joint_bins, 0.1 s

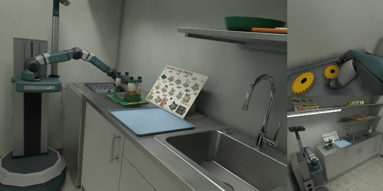R joints -96 66 55 4 57, -69 825 867, -55 40 -73, 58 81 0, 29, tips 16 16 124, 15 77 125, 6 44 71. Torso joints 571. Base. Camera 1955 -131 1371, -84 49 -25, 47 87 12

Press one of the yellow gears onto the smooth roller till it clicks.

128 125 129 130 128 37 128 128 128 128 128 128 128 128 128 128 128 128 128
